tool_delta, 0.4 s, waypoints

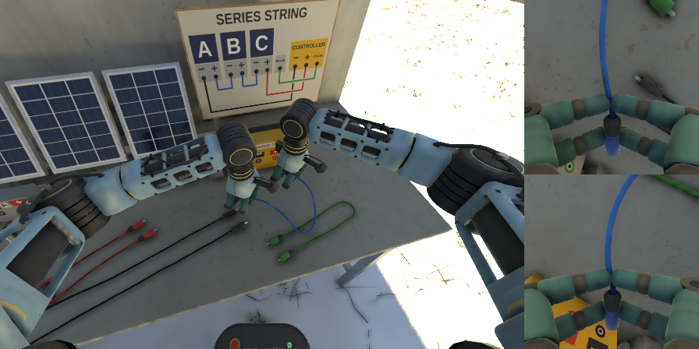R 82 496 390, 1 100 7, -61 6 -79, 0, tips 19 -7 107, 19 7 107, -19 12 107, -19 -12 107. L -43 502 318, 3 100 7, -41 8 -91, 0, tips 18 7 107, 19 -8 107, -19 -11 107, -19 13 107. Base. Head 0 51. Camera 1460, 0 78 63, 100 0 0

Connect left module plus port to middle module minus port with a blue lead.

R527537425523480557501t500516484i500477473m500476474r500523474 L479513421529488574500t500483483i500524473m500523474r500476473 B500500500
